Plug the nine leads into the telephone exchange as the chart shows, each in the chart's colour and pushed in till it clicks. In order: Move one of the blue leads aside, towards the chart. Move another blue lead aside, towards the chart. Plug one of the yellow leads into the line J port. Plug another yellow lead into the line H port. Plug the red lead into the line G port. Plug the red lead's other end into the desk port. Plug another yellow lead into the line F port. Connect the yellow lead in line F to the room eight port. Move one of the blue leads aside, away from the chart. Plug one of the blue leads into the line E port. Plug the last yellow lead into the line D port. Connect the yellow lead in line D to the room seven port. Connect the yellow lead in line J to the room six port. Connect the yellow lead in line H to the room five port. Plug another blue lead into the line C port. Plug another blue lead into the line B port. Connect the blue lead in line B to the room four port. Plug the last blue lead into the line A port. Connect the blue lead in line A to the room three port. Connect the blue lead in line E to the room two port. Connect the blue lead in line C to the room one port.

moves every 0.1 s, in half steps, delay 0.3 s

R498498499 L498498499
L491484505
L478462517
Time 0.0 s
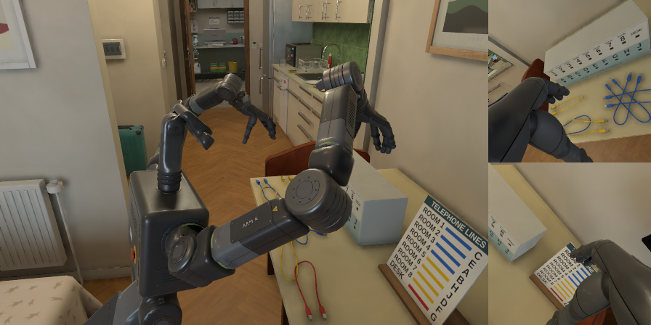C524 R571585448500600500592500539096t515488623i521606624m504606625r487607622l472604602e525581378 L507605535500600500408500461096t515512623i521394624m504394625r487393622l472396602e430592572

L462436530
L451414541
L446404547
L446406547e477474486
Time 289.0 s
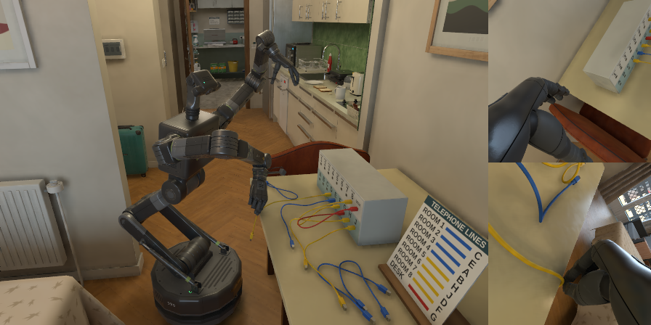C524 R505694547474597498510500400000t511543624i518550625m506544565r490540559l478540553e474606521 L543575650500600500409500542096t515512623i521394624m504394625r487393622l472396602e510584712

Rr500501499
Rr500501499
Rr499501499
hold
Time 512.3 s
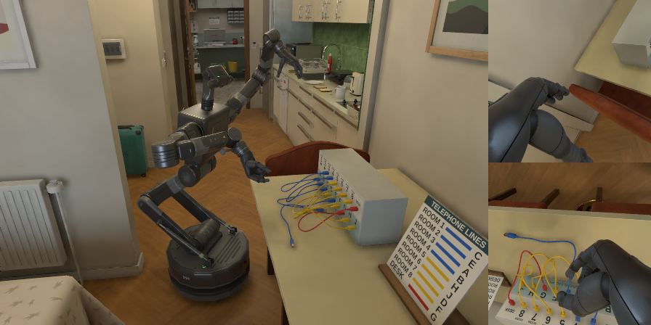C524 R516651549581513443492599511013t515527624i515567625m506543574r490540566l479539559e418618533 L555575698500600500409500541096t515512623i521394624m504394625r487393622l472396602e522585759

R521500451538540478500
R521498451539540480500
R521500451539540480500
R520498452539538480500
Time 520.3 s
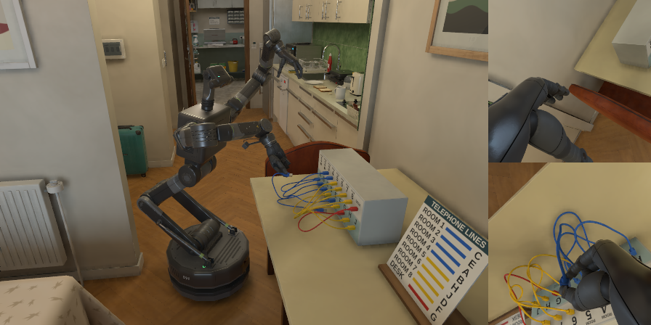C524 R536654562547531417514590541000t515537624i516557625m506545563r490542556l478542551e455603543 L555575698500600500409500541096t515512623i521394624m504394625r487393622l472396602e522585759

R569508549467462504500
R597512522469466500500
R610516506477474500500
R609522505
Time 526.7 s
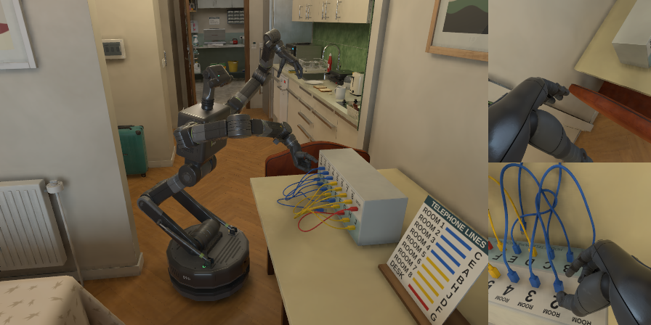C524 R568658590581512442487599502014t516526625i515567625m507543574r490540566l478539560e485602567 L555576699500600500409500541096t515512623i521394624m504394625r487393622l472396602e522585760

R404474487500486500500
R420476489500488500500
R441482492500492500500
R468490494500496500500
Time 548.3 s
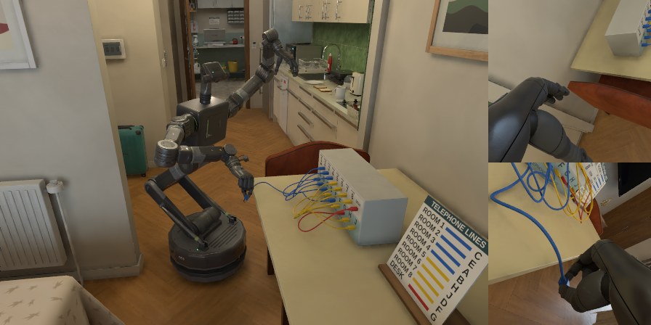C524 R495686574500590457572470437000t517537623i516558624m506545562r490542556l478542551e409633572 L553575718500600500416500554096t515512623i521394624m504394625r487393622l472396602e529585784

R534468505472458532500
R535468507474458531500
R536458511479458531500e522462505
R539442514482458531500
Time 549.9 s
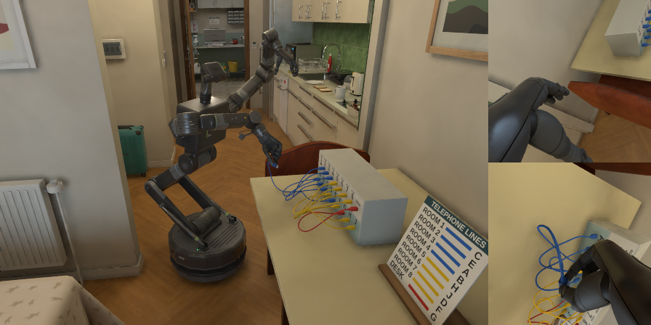C524 R528654589517554418563559551000t516537623i516558624m506545562r490543556l478542551e438602582 L553575718500600500416500554096t515512623i521394624m504394625r487393622l472396602e529585784

R534502518468456524500e544484530
R537504513467456523500e538490526
R538504507466456519500e536496524
R539506503463456516500
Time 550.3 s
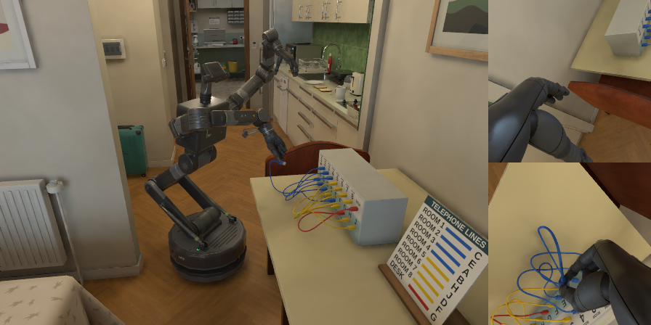C524 R535654594531543415535578552000t516537623i516558624m506545562r490543556l478542551e445601586 L553575719500600500416500554096t515512623i521394624m504394625r487393622l472396602e529585784

R543506500462458514500
R546506498462458511500
R551510498461456507500
R560514499461456504500
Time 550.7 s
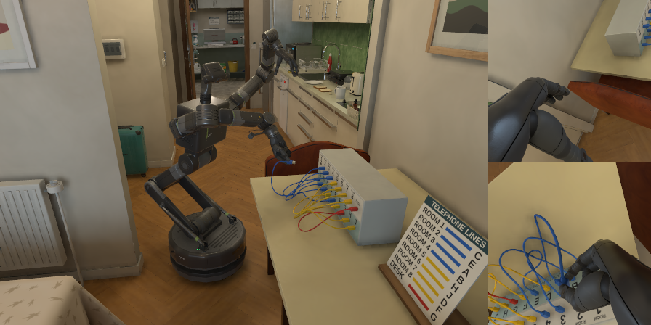C524 R545655595554527420508593536000t516537623i516558624m506545562r490543556l478542551e453599591 L553576719500600500416500554096t515512623i521394624m504394625r487393622l472396602e529585784

R574520503467464502500
R578520505476474500500e550524534
R565516505486486499500t501524490i505474488e543522532
R541508505496494498500e528524518
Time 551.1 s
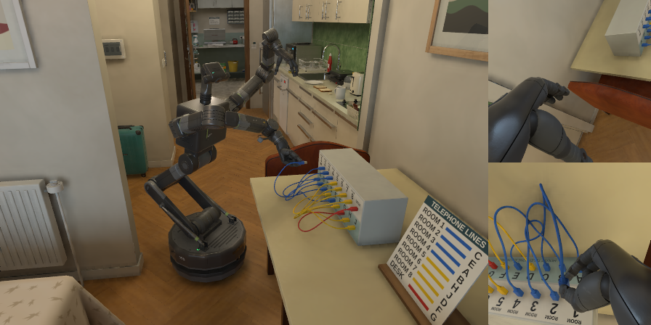C524 R561658596577508437495600507000t516537623i516558624m506545562r490543556l478542551e462603596 L553575719500600500416500554096t515512623i521394624m504394625r487393622l472396602e529585784

R517506501500498500500e515522505
Re507510502
R497496500
hold
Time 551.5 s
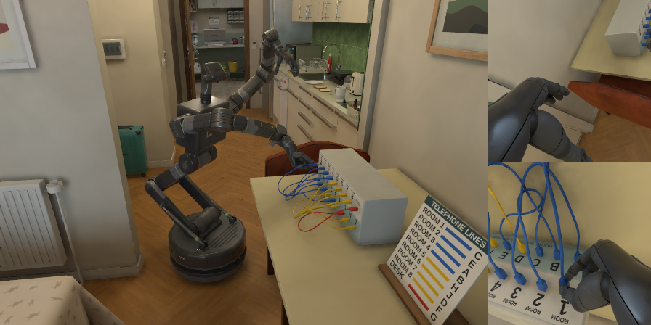C524 R571661597581504442495600500000t515537623i516558625m506545562r490543556l478542551e468606601 L553576719500600500416500554096t515512623i521394624m504394625r487393622l472396602e529585784

hold
hold
hold
Rt504524489
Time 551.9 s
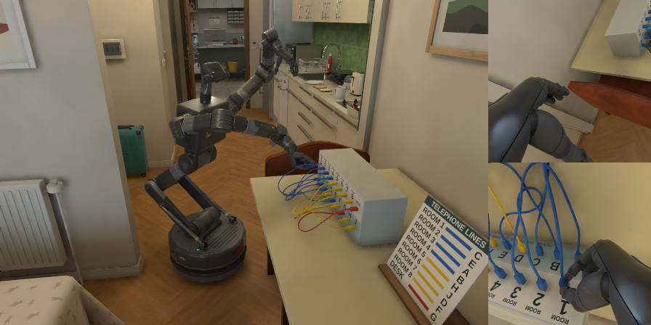C524 R571661597581504442495600500000t514537623i516558625m506545562r490543556l478542551e469607601 L553575719500600500416500554096t515512623i521394624m504394625r487393622l472396602e529585784

hold
R499496498
hold
R497496500
hold
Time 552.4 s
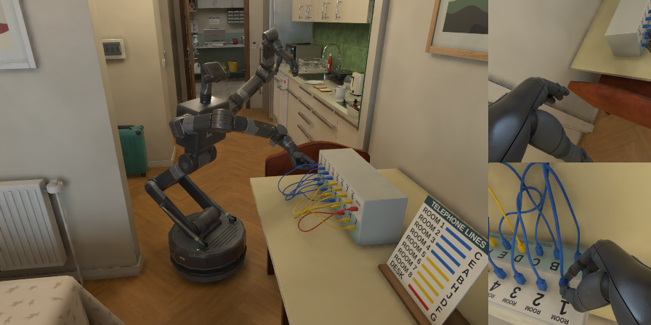C524 R571661597581504442495600500000t515537623i516558625m506545562r490543556l478542551e469607601 L553575719500600500416500554096t515512623i521394624m504394625r487393622l472396602e529585784

R498496501
R500496506503500500500
R501496507
R503498503
R504498499
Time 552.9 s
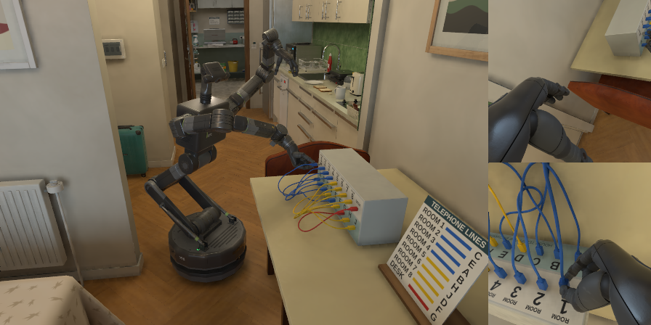C524 R572660597581504442495600500000t515537623i516558625m506545562r490543556l478542551e469607601 L553575719500600500416500554096t515512623i521394624m504394625r487393622l472396602e529585784

R504498499
R504498502
R504498502
R503498500
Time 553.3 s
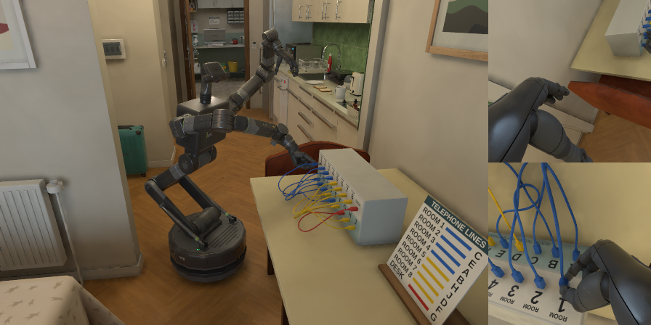C524 R573660598581505442495600501000t515537623i516558625m506545562r490543556l478542551e469608602 L553575719500600500416500554096t515512623i521394624m504394625r487393622l472396602e529585784

R500498500
hold
hold
hold
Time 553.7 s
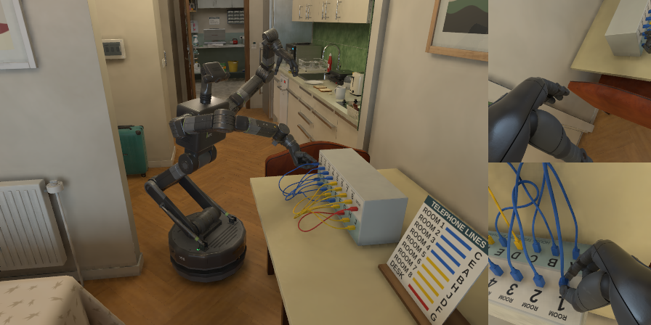C524 R574660598581505442495600501000t515537623i516558625m506545562r490543556l478542551e470608602 L553575719500600500416500554096t515512623i521394624m504394625r487393622l472396602e529585784

R502498499
hold
R503496500
hold
hold
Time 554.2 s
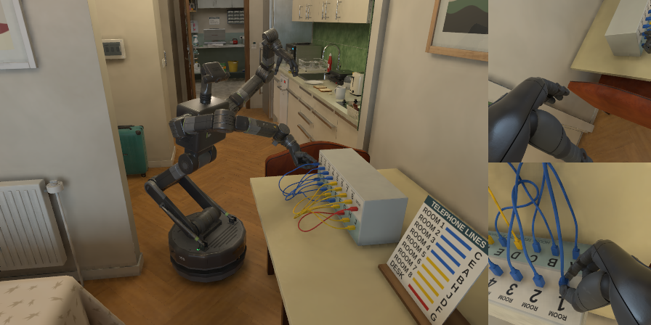C524 R574660598581505442495600501000t515537623i516558625m506545562r490543556l478542551e470608603 L553575719500600500416500554096t515512623i521394624m504394625r487393622l472396602e529585784

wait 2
R506496500501500502500t505532484i507467481
R508496501500500503500t506534482i508465479
R510496502500500506500t506535481i508463478
R510496502500500506500
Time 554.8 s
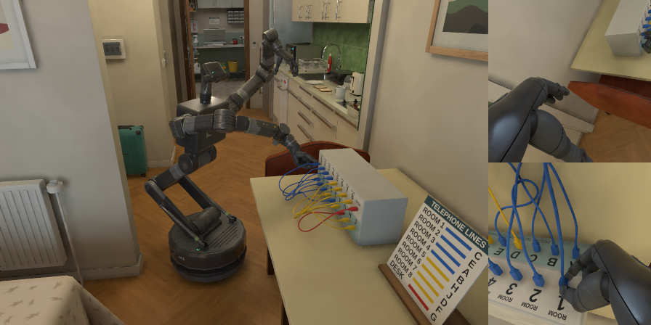C524 R575660598581505442494600501000t516537623i516558625m506545562r490543556l478542551e471608603 L553575719500600500416500554096t515512623i521394624m504394625r487393622l472396602e529585784

R513494502500500506500
R514494501500500506500
R515494503498498504500
R517494501500498503500t503534482i508463477
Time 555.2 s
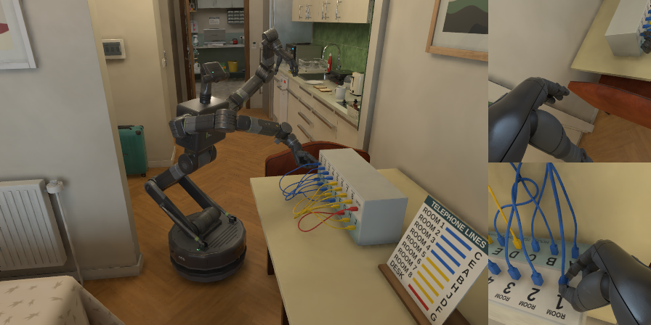C524 R576660599581508442491600501000t517538623i516558625m506545562r490543556l478542551e472609605 L552575719500600500416500554096t515512623i521394624m504394625r487393622l472396602e529585784

hold
Rt503535480i508463478
hold
hold
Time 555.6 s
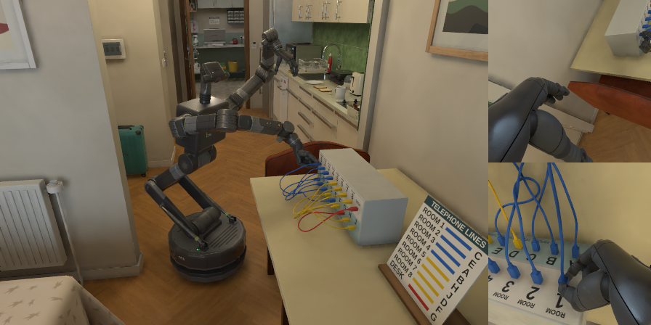C524 R577660598580511441487599501000t518538623i516558625m506545562r490543556l478542551e474609607 L552575718500600500416500554096t515512623i521394624m504394625r487393622l472396602e529585784

R500496500t502532484i507466481
R492498499t501524490i505474488
R492498499t500509497i501491497
R494496500t501500499i500501500
Rt501500499i500502500
Rt501499500
